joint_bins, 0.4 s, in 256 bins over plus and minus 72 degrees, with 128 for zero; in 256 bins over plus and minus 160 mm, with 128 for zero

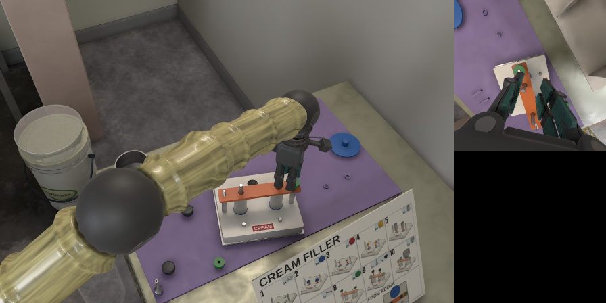R joints 134 20 15 72 -26 -66 74, 902 -343 191, 0 0 -100, -91 -41 0, 34. Torso joints 520. Base. Camera 306 -736 1132, 45 45 -77, 71 -70 0

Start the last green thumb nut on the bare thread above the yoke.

141 133 123 158 122 143 134 94 127 128 128 128
